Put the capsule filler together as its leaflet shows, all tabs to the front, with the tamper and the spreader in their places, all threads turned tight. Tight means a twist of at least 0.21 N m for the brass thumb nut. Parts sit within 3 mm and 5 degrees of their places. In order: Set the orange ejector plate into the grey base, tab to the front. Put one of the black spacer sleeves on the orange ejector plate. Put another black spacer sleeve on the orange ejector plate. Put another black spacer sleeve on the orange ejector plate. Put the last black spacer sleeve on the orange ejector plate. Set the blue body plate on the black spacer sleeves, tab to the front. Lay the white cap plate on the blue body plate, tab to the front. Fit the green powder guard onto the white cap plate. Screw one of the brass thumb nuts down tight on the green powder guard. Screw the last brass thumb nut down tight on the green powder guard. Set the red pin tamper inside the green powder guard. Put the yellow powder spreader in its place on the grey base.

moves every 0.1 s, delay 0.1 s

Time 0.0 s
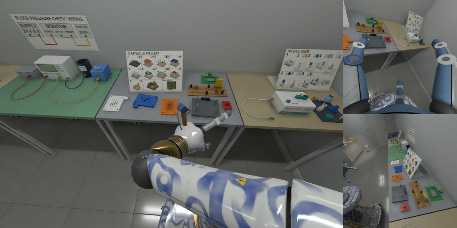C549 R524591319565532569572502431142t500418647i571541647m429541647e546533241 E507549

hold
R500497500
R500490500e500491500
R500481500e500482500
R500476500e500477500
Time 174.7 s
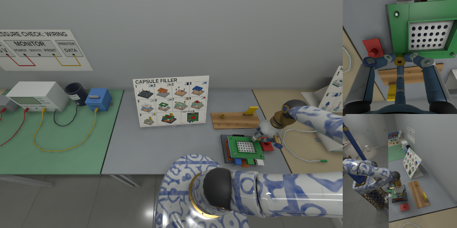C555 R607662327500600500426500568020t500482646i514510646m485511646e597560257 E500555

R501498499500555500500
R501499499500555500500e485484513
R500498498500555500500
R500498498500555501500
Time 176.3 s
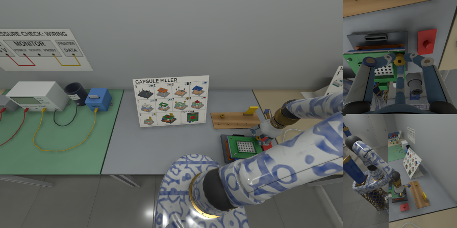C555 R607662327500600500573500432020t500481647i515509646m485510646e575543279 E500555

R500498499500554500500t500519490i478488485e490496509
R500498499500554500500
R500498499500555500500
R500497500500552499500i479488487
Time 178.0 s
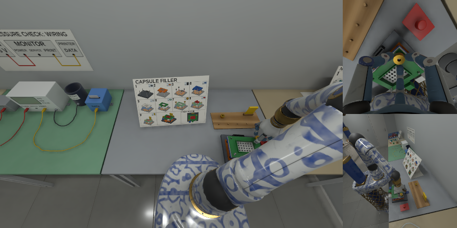C555 R607661327501600500531499405032t500474647i519512646m479513647e570541283 E500555

R500500499500439501500
R499500500500438500500e512505486
R500500500500439500500
R501500500500439500500
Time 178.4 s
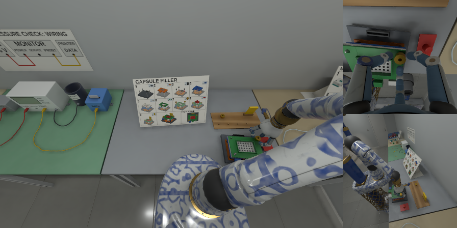C555 R607661327500600500593500463036t500474647i522513646m478513647e575542278 E500555

R500500500500439500500e514507486
R499500500500438500500
R500500500500439500500e515510484
R500500500499439500500
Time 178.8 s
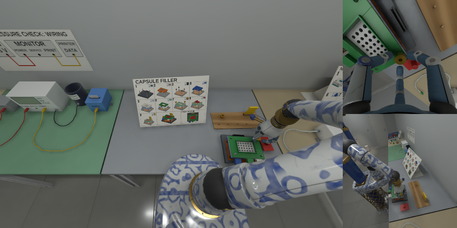C555 R607661327500600500587500549036t500474647i523513646m478513647e581545272 E500555

R500500500500439500500e516512484
R500500500500438500500
R500500500500439500500e518515483
R500501500500439500500
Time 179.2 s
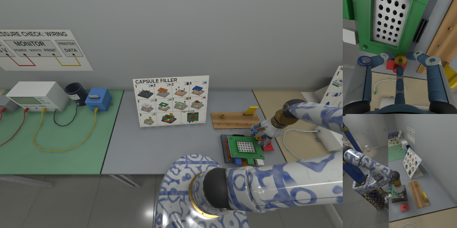C555 R607661327500600500519500598036t500474647i523513646m478513647e587550265 E500555

R500502500500439500500e518519484
R500502500500439499500
R500501500500443499500e515519487
R500500500500463500500
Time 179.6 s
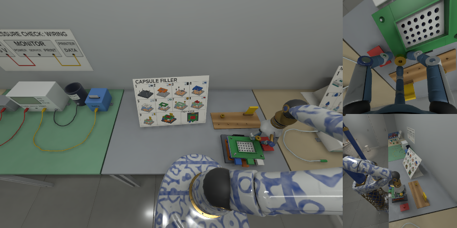C555 R608662327500600500436500577036t500474647i523513646m478513647e594557259 E500555

R500500500
hold
hold
R499499501t500503500i498499500m503498500
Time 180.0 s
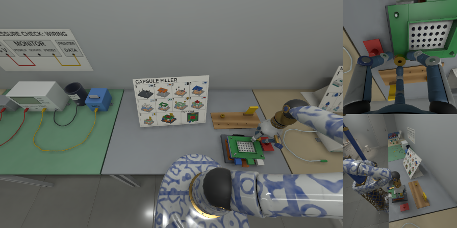C555 R608662327499600500421499561036t500474647i523513646m478513647e597560256 E500555

R499499502500500499500t500505500i497498500m504497500
Rt500505500i497498500m505497500
R499500501499503500500t500505500i497498500m505497500
R500500500500522501500t500501500i497498501m505498500
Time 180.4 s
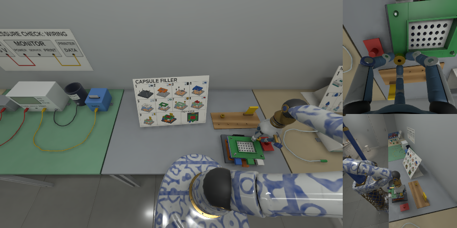C555 R607661328500600500421500561028t500478647i520512646m482510647e597560257 E500555

R500500500500542500500i497498501m502499500
R499500500500553500500t500500499i496498500m500500499e487484512
R499499500500555500500t500502499i498499499m502497499
R501499499500555500500t500509497i491495495m511492495
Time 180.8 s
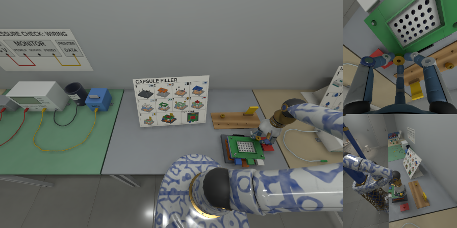C555 R607662328500600500469500595025t500478647i516509647m483511647e593555261 E500555

R500499500500555500500t500516493i483490490m519487489e486487513
R500499500501555500500t500519491i478487486m524483484
R500499499501556500500i480488487
R499499499500555500500m522484485e487489513
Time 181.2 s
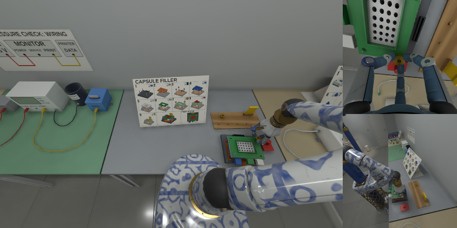C555 R607662328500600500546500589020t500481646i515509646m486511647e587550267 E500555

R499499500500555501500m521483485
R499498499501555501500i480488487
R499498500500555500500
R499499500500555500500e487493512
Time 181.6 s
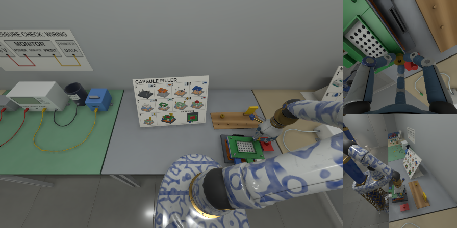C555 R607662328500600500595500530020t500481646i515509646m486512647e581546272 E500555

R499498500500556500500
R498498500500555500500
R498498500500555500500i478490487m520481485e489495511
R499498501501555500500m518479485
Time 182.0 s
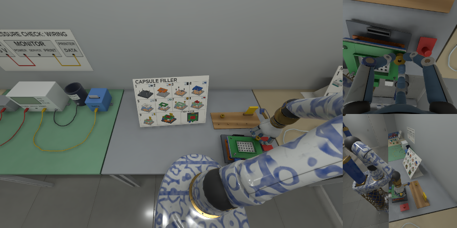C555 R607662327500600500588500453021t500481646i516507646m488513646e576543278 E500555

R499498501501555500500
R499498501500555500500i476494486m515475485
R498498500500556500500i475498487m514473485e490497510
R499498500500556500500i473502487m513472486
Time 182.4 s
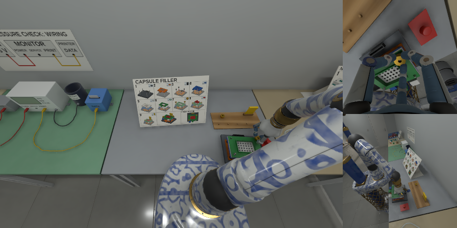C555 R607662328500600500529500404020t500482646i518501645m491516646e572542282 E500555

R499498500500553500500i473504488m512471486
R499498500500534500500i472505487m511470485
Rt501516491i471507487m510468485
R498498500499503500500t501516491i471510487
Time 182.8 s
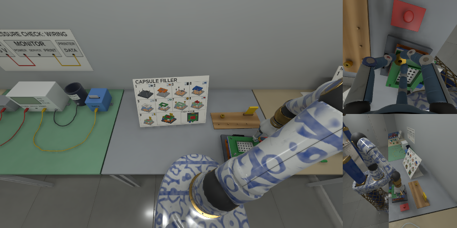C555 R608662327500600501471501404020t500482646i517499644m492517645e569541286 E500555

R499500500500500500500t501516491i474511489
Rt501516492
Rt501516492
Rt501516492
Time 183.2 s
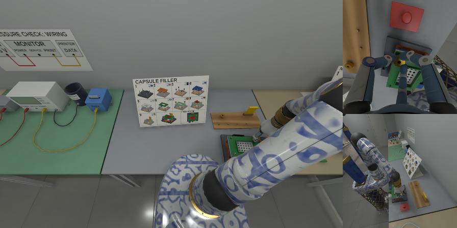C555 R608662327500600501470501405018t500483645i514499643m490517646e569541286 E500555

Rt501516492m512467484
R499500500500500500500t501516492
Rt501516492
Rt501515492
Rt501515492i477510491
Rt502515492
Rt502516492i481508494
Rt501513493i487507496m513472486
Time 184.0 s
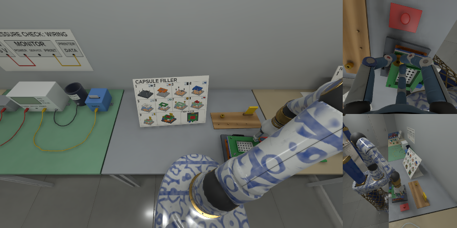C555 R609661327501600501469501405015t500483645i509504642m487515647e569541286 E500555

Rt501508496i494504499m510478490
Rt501502500i497502500m506492497
Rt500497502i501498500m500501500
Rt500496502i501499500m499500500
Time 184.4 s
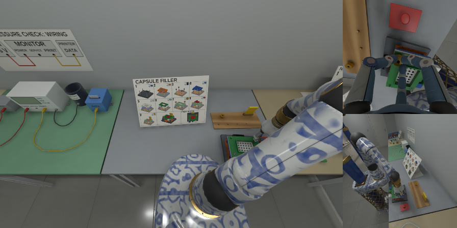C555 R609661327501600501469501405014t500486643i509506643m488516647e568540286 E500555

Rt500495502i502499500m498499500
Rt500494502i503499500m497499500
Rt500492502i504500500m496500500
Rt500488502i510504502m491500499
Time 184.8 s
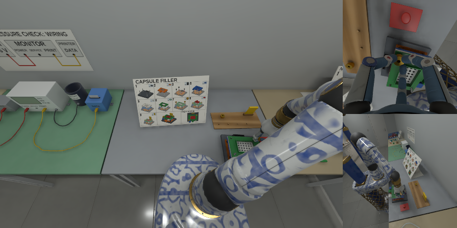C555 R608661327501600501469501405019t500483644i511507642m486518647e569540286 E500555

Rt500488502i513506504m491500499
Rt500495501i514507505m494497500
R500500500t500500501i506504503
R500499500500487500500t500502500i501501501m500497500
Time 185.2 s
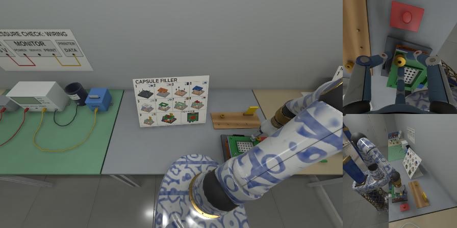C555 R608662327500600501469501405040t500472647i524513646m477516647e569541286 E500555

R499498500500468500500i498500500
R498497500500454500500
R499498500499450500500
R500500500499450500500e510503490
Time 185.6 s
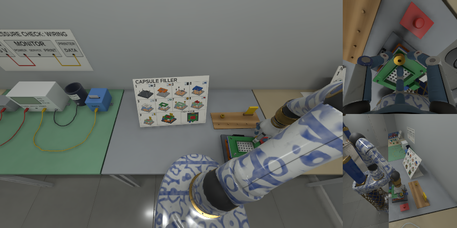C555 R608661328500600501516501401037t500474646i523514647m477514646e570541284 E500555

R500500500500450500500
R500500500500450500500
R500500500500451500500
R500500500500450500500e512505489
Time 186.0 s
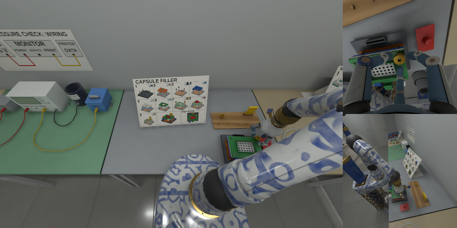C555 R608661328500600500577500437037t500474646i523514647m477514646e573542280 E500555

R500500500500451500500
R500500500500462500500
hold
R500500500500496500500
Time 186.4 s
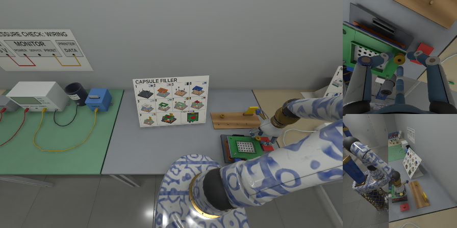C555 R608661328500600500600500491037t500474646i523514647m477514646e577543276 E500555

R500499500
hold
hold
R500501500
R500504500
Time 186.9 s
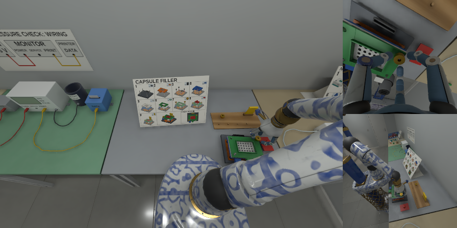C555 R608661328500600500600500492037t500474646i523514647m477514646e577543276 E500555

R500507499
R500506499
hold
hold
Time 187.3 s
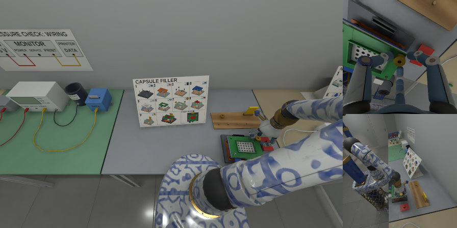C555 R608663327500600500600501492037t500474646i523514647m477514646e578544277 E500555

hold
Rt500505500i496497500m504497500
hold
Rt500505500i496497500m504497500
R500500500499500500500t500505500i496498500m504497500
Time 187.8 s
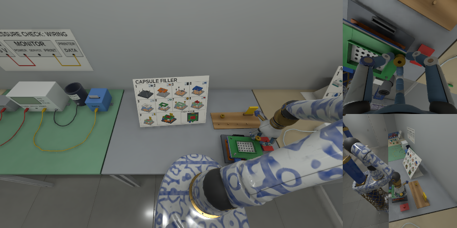C555 R608663327500600500600500492029t500478647i520511647m480512646e578544277 E500555

Rt500501500i496498500m504498500
Rt500499500i496498500m504498500
Rt500505498i495497498m505497498
Rt500516493i484491490m516491490
Rt500524487i473485481m526485481
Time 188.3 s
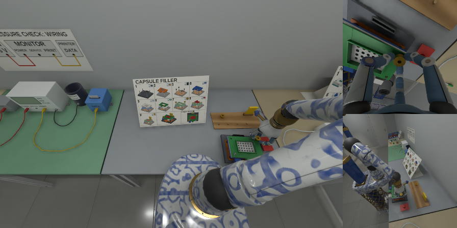C555 R608663327500600499600500492023t500480647i517509647m484509647e578544277 E500555

Rt500526485i471483478m529483478
R500499500500506500500t500525486m528484480
R500499501500515500500
R500498501500521500500
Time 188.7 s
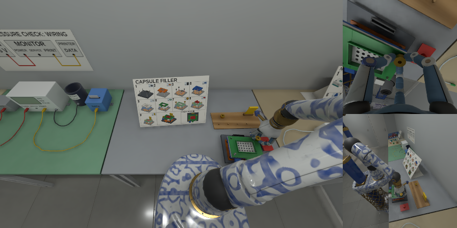C555 R608664327499600499599501486020t500481646i516509646m485508645e578544277 E500555

R501498501501524500500e496498502
R501499501501524499500
R501498502500522499500i467487479m523481482
R502498502500518500500i466489478m521479482
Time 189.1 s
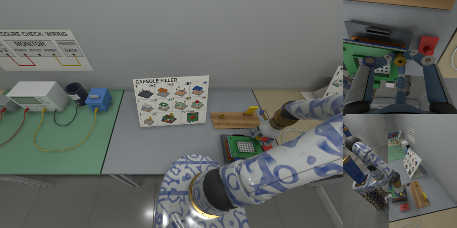C555 R607664327500600500590500455020t500481646i520505646m490512645e577543279 E500555

R502499502500513500500
R501499500500509500500i467492479m522476480
R501498500500507500500i467493480m521475480
R501498500500507500500i467494480m521474480
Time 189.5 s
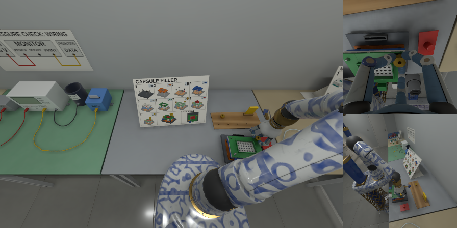C555 R608664327499600500581501441020t500482646i518503645m489513645e576543280 E500555

R500499500500507499500i466495480m520473480
R500499500500510499500
R500498500500515500500i466497479m519471479
R501498500500516500500
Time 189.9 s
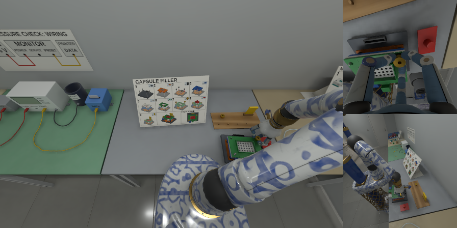C555 R608664327500600500573500432019t500482646i517502645m489514645e575543281 E500555

R500500500500497500500t501524487i465500480m518468479
hold
Rt501524486i465502480m517466478
Rt501524486
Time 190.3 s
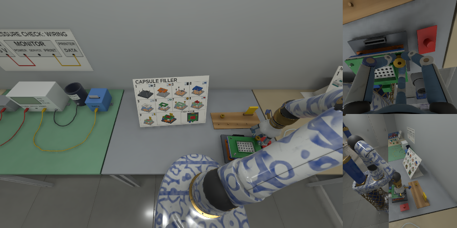C555 R608664328499600500573500432019t500482646i516502645m488514646e575543282 E500555

Rt501524486i466502480m518465477
Rt501518490i472500485m516472483
Rt500506497i491499496m507492496
Rt500499500i501500500m500501500
Rt500499500i501501500m499500500
Rt500499500i500502500m497500500
Rt500498500i500502500m497500500
Rt500495500i504506500m493501500
Rt500494500i505508500m493500500
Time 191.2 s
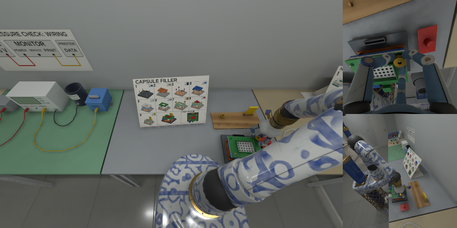C555 R608664328499600500573500431026t500479646i520503646m485516646e575543282 E500555

Ri504509501m494499501
Ri501506501m496498501
R500497500i500503501
R500486500
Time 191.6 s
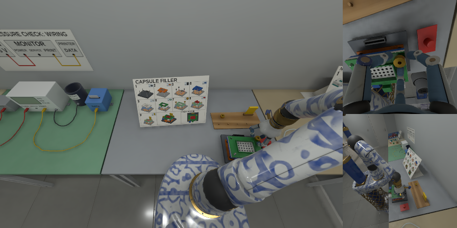C555 R607664327499600500573500431037t500473646i523513646m478514647e575543282 E500555

R500475500t500500501
R500472500
R500476500
R500487500
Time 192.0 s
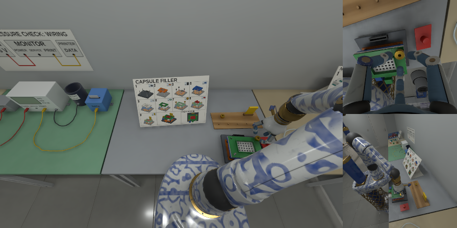C555 R608654328500600500573500431037t500473647i523513647m478514647e570540280 E500555

hold
R500499500
hold
hold
B498507500
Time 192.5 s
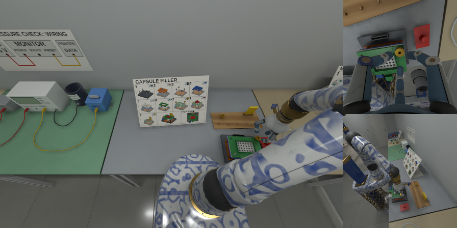C555 R608652327499600500573500431037t500473647i523513647m478514647e568538279 E500555

B495517500
B492528500
B490533500
B490533500
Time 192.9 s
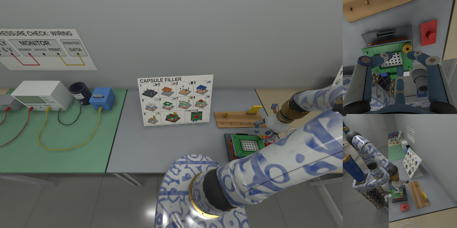C555 R608652327499600500573500431037t500473647i523513647m478514647e570539279 E500555

B492526501
B496514501
hold
hold
